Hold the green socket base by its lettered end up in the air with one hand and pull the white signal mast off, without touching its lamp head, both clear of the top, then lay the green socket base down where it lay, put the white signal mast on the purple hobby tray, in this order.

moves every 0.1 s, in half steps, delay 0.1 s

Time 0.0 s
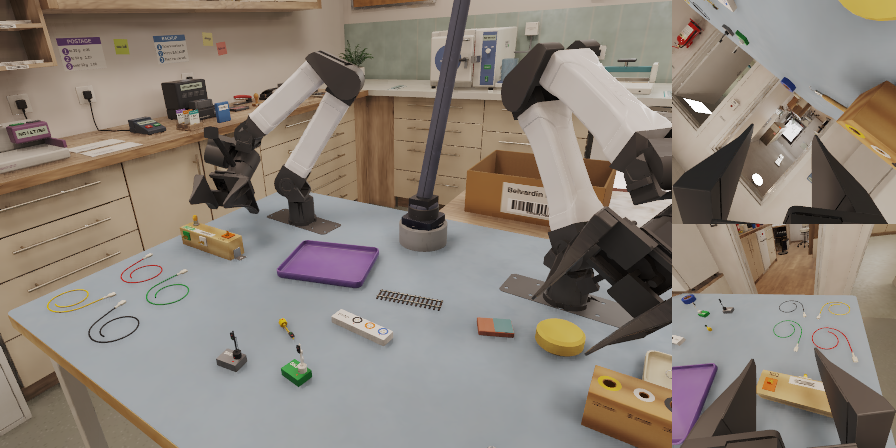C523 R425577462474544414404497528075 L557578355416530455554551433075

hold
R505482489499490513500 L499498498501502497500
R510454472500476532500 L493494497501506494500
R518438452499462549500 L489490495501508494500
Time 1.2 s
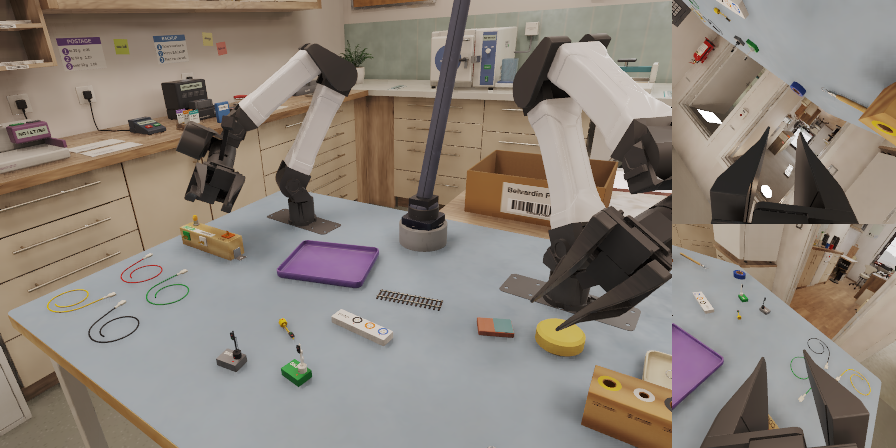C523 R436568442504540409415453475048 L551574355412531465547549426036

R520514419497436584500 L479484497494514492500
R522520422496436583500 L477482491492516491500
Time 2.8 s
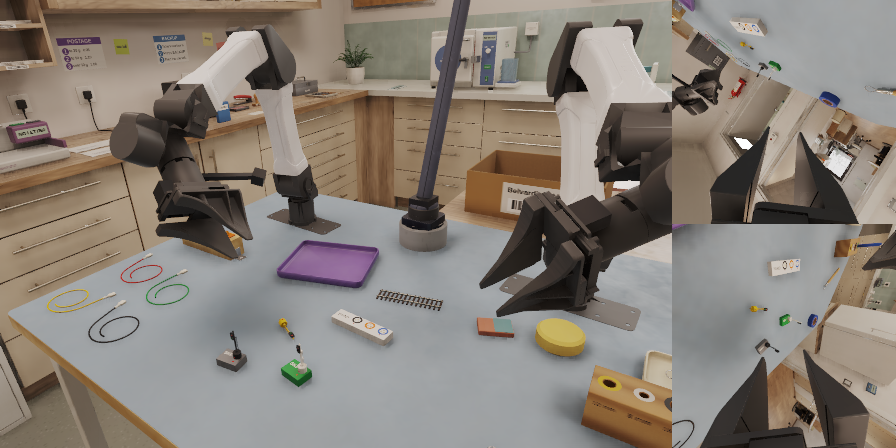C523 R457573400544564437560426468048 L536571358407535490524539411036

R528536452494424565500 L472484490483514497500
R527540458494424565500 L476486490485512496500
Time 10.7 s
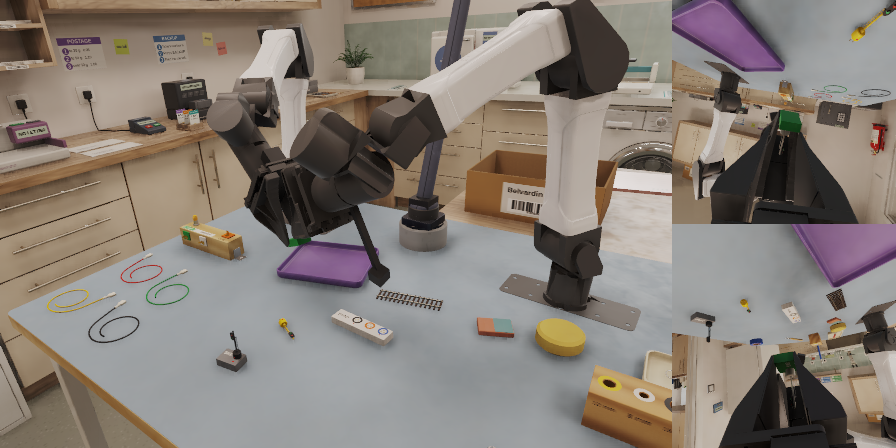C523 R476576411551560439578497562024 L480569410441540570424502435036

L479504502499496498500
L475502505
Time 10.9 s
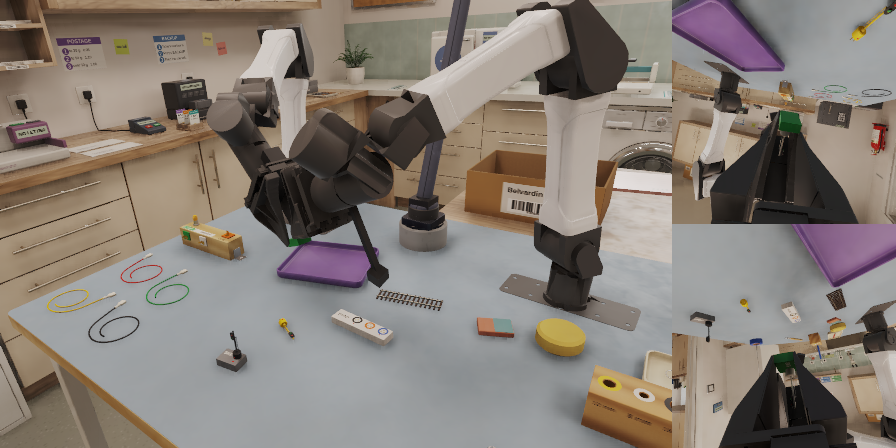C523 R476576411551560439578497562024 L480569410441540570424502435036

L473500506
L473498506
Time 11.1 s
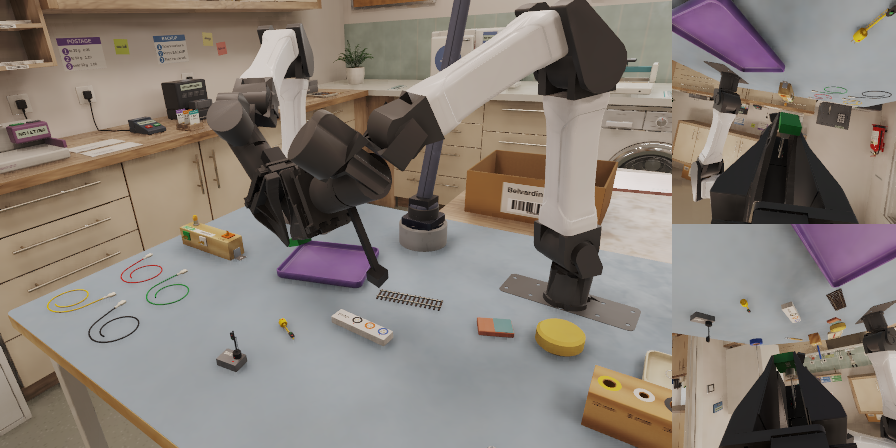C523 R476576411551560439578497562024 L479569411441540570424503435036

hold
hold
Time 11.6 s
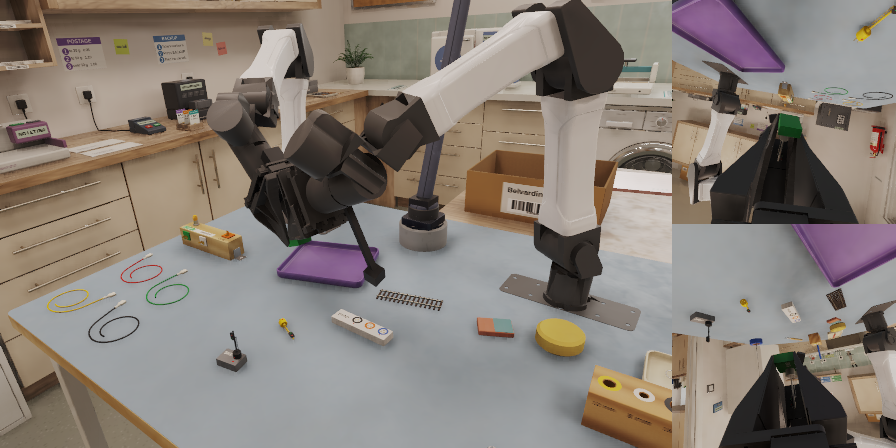C523 R476576411551560439578497562024 L478570411441541570425503434036

L502460492500502507500
L503454493500504510500
hold
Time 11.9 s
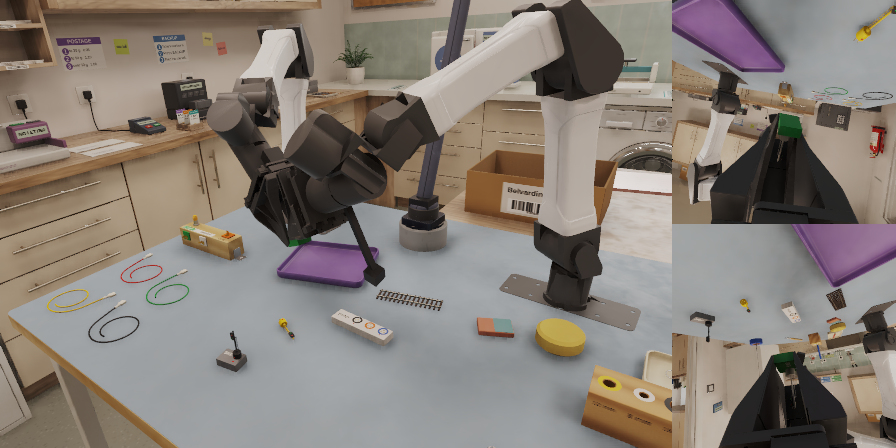C523 R476576411551560439578497562024 L478569411440541569425503434036

hold
L503462498
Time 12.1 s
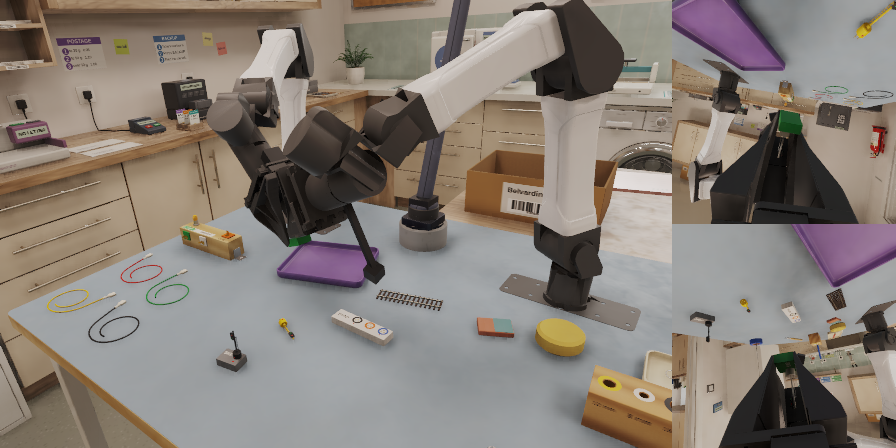C523 R476576411551560439578497562024 L478568411441540570425503434036

hold
L502464499500502510464
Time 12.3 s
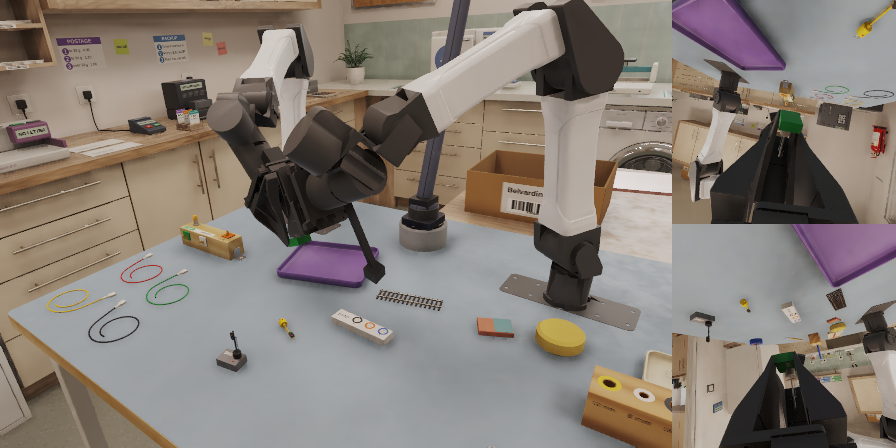C523 R476576411551560439578497562024 L479568411441540570424503434036

hold
hold
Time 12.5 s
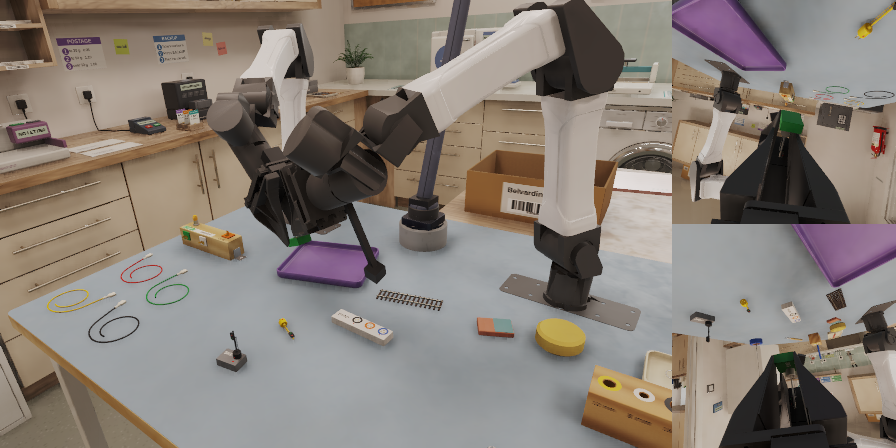C523 R477576411551560439578497562024 L479568411441540570424503435015

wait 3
R500506507502500499500 L497462502
R494526516508504502500 L493458505501504512500
R488546525517506503500 L493454507502504513500
R485562535523508506500 L492452510503506515500
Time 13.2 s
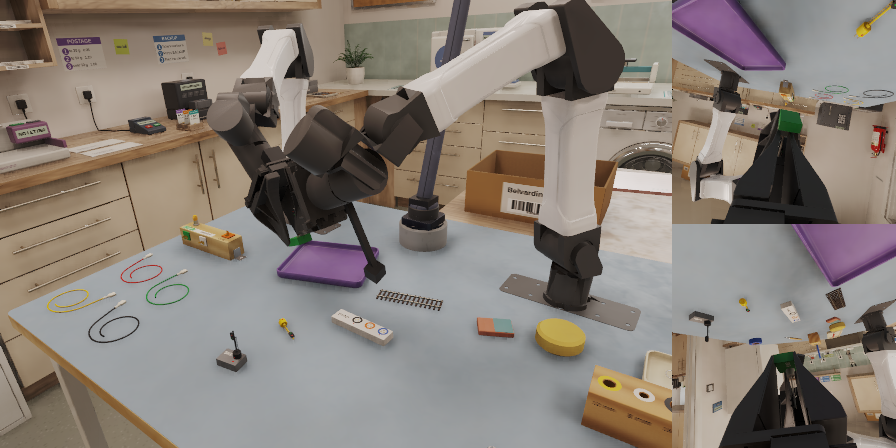C523 R476576411551560439578497562024 L479568411441540570425503434010

R483572543527508508500 L493448512504508517500
R482578548528510510500 L493444515505508518500
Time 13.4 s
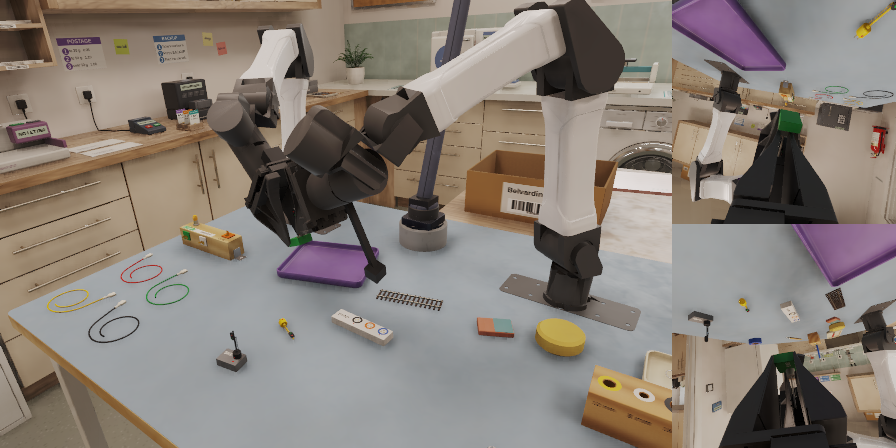C523 R476576411551560438578497562024 L479568411441541570424503435010

R483580550530510509500 L493444515506510520500
R483578553 L491442516
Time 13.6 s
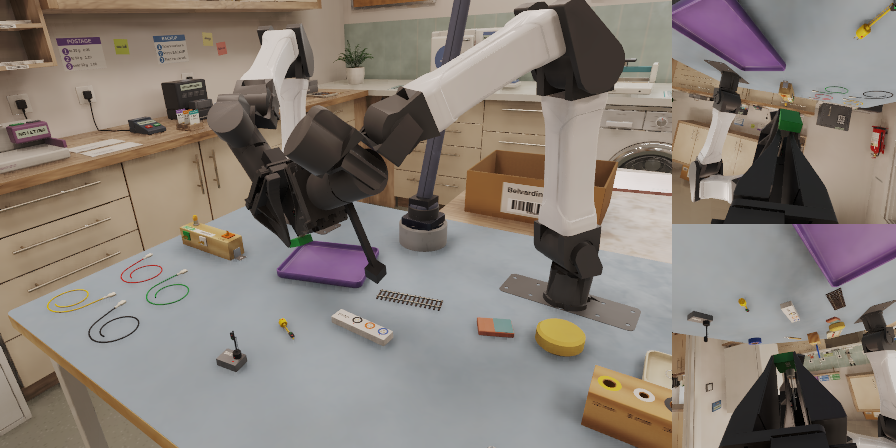C523 R476577411551560438578497562024 L479568411441541570424503435010

R483576553
hold
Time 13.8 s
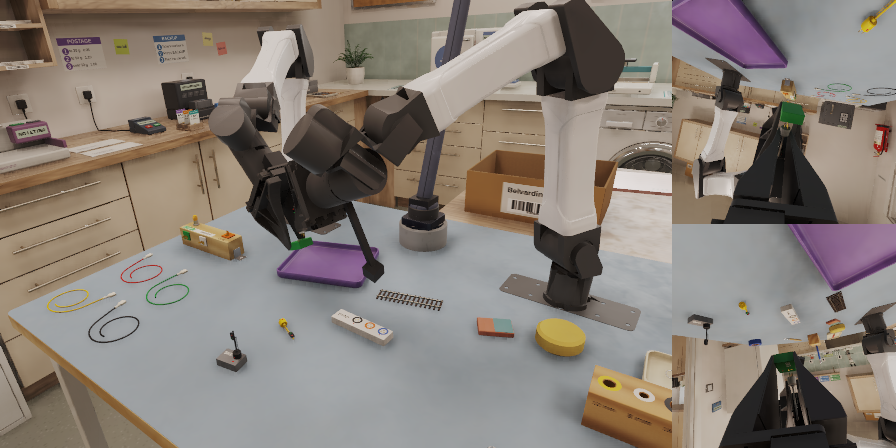C523 R476580413550562439579496561024 L479567412442538572423502436010

hold
L493456505
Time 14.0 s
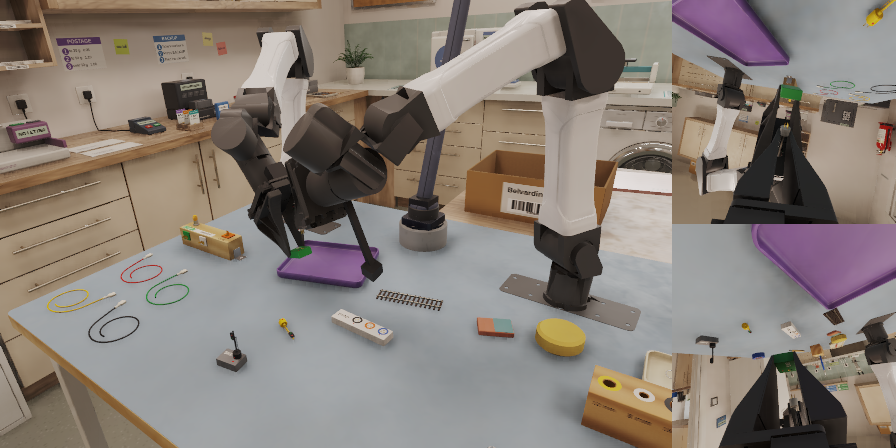C523 R475584416548566443580493560024 L479566412442537572423502437010

L496456501501502512500
L509460482492496506500
L525462461483490497500
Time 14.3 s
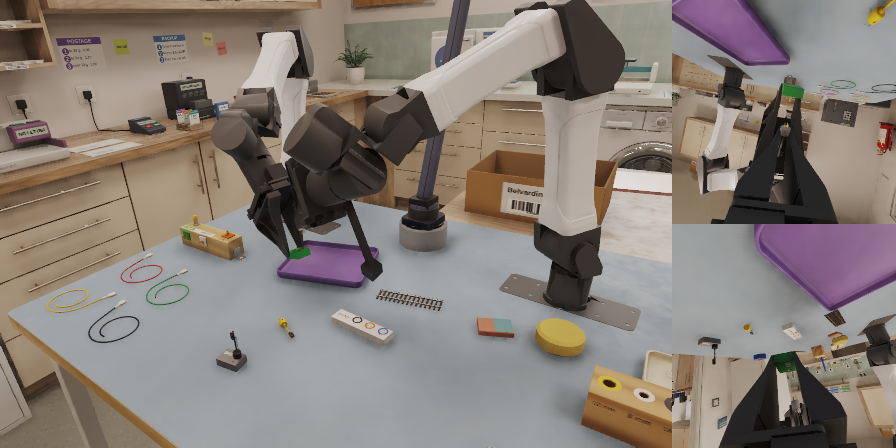C523 R475584416547567443580494559024 L479566412442537573422502437010

L546460454477484487500
R495518511 L564460452469478480500
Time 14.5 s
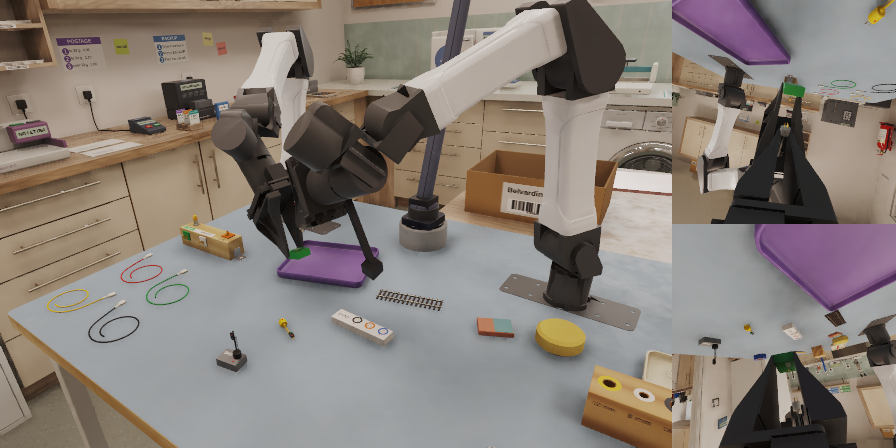C523 R475584416547567443580494559024 L479566412442537573422502437010

R500508490508498504500 L579466470465476470500
R505498465507494507500 L593476495465478463500
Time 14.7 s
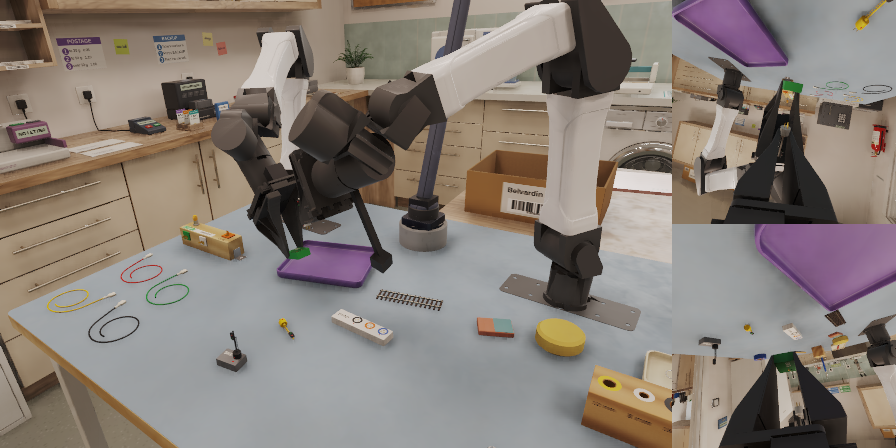C523 R475584416547567443581494559024 L482563409441543568425502434010

R504492442510492510500 L597488511465476459500
R504482420507490514500 L600496519465476456500
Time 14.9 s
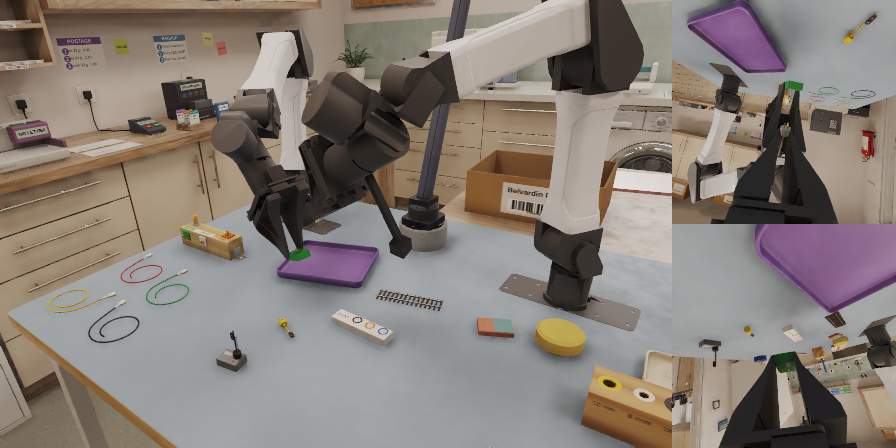C523 R475585416547568444580492559024 L487561407440551562429502430010

R501482410507490517500 L601502523466472453500
R500494411511490519500 L597504521464468454500
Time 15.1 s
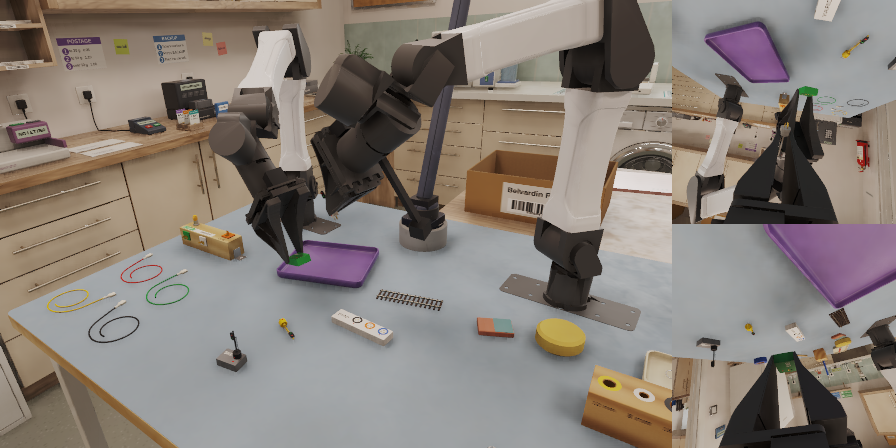C523 R476584410547570446579493561024 L493560410443560556431502428010

R502508411516490520500 L593506519465466456500
R503518408519490521500 L587506521465466459500
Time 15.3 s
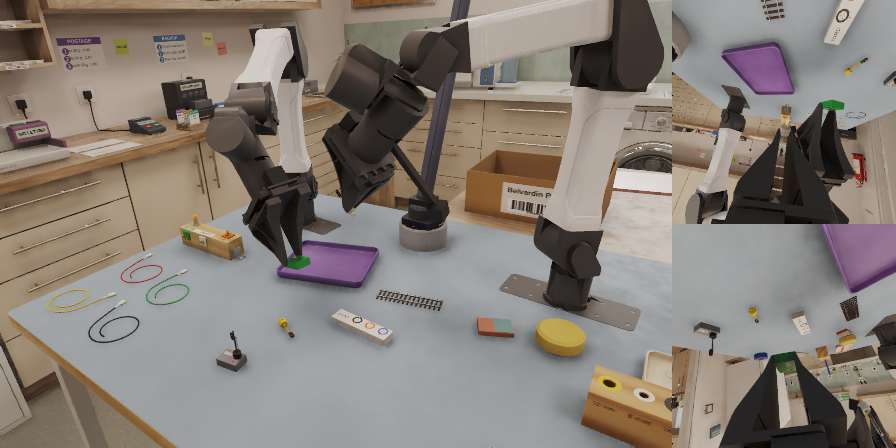C523 R476581402546571447578496562024 L499561413447569549434503425010

R503526408522488521500 L579506516468468464500
R500536411522488521500 L569506513471468469500
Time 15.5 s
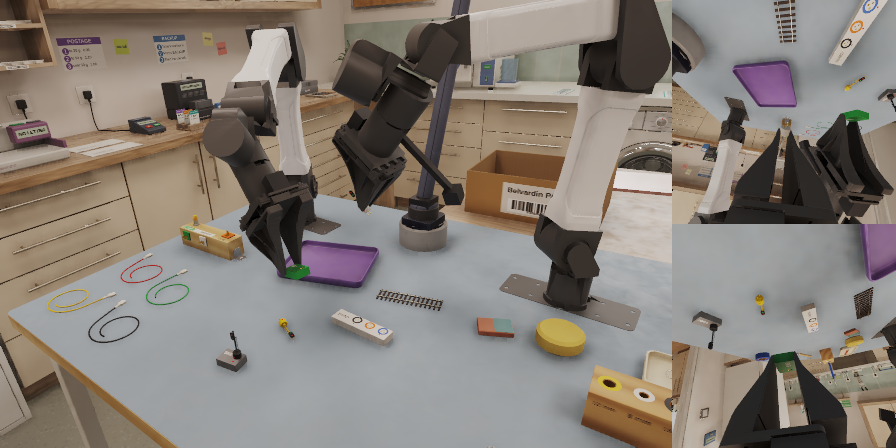C523 R476581397545573449577497564024 L504562415451576544437504423010

R497546417522488521500 L554510509472472470500
R495560428523490523500 L541516506476476473500
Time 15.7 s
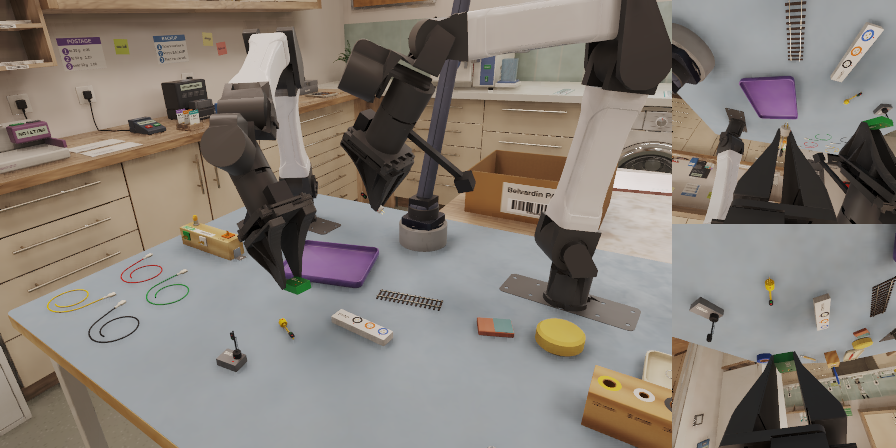C523 R477582386543577453575498566024 L510564418458584534442504419010

R494572441524490520500 L527512501483480478500
R497582449521490520500
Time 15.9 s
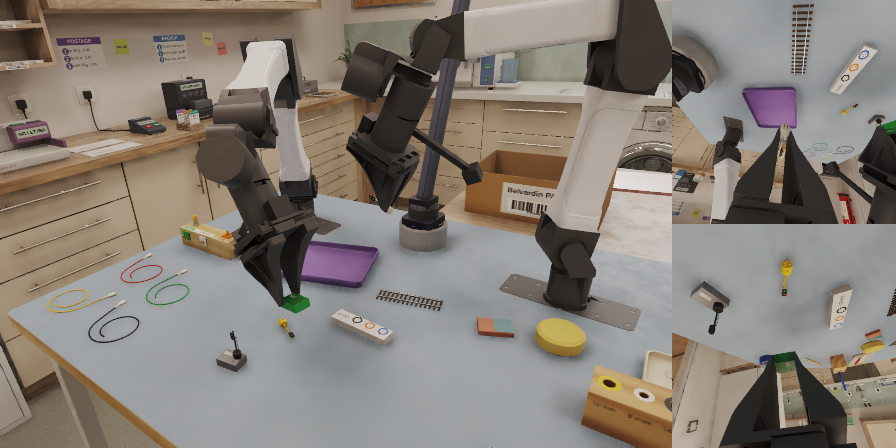C523 R477585379541580456574499567024 L513565419462588528445503416010

R498586455517490518500
R498586462510492515500
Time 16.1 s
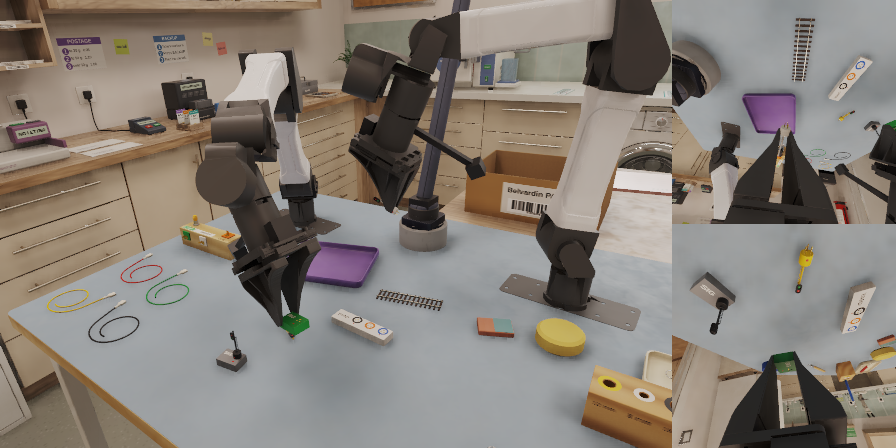C523 R477589374539583459573500568024 L515566420465590524448503415010

R499590481509492513500
R500590500512494511500 L498494501
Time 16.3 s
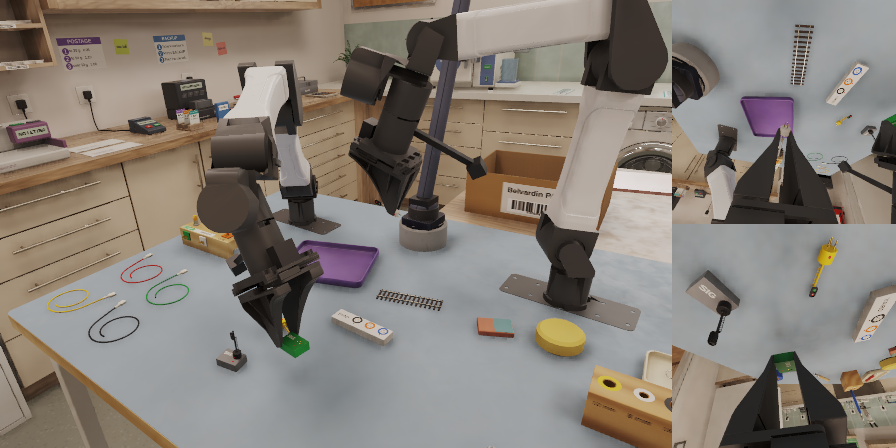C523 R476595370537585462572500569024 L515567419466591522450502414010

R499578503508494509500
R501568502
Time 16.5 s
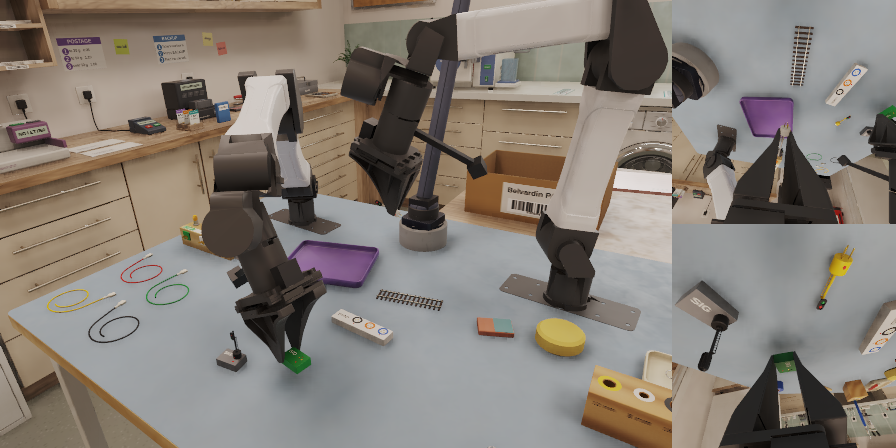C523 R476599370536586465571499570024 L515567419466591522450502413010

R503556501
hold
